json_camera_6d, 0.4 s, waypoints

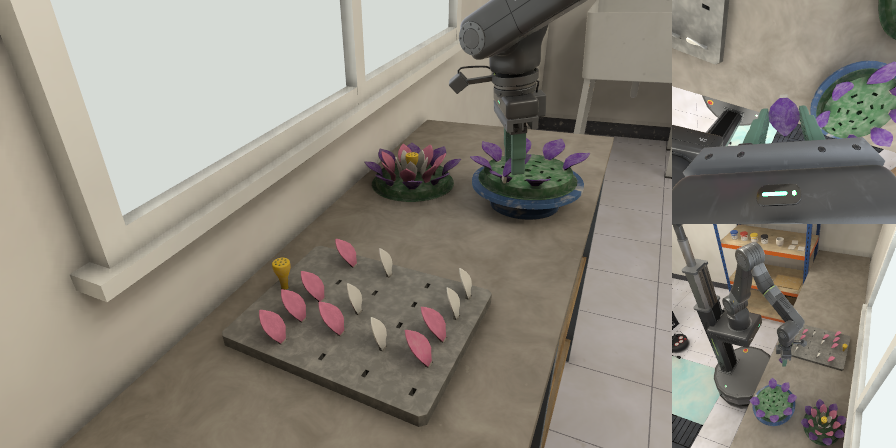R 303 -107 873, 16 86 48, 8 -50 86, 43. Base. Camera 547, -8 -86 -50
{"arm": {"position": [0.303, -0.107, 0.873], "rotation": [-0.984, 0.102, 0.149, 0.080, -0.497, 0.864], "gripper": 0.043}, "base": [0.000, 0.000, 0.000]}

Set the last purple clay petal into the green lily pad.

{"arm": {"position": [0.395, -0.146, 0.928], "rotation": [-0.725, -0.191, 0.662, 0.670, -0.418, 0.613], "gripper": 0.037}, "base": [0.000, 0.000, 0.000]}
